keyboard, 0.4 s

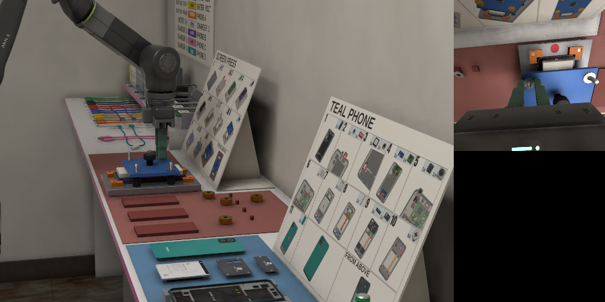R -154 433 1793, 0 100 0, 26 0 -97, 19. Base. Camera 498, 0 23 97, 100 -1 0

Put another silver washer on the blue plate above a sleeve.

> f1 z11
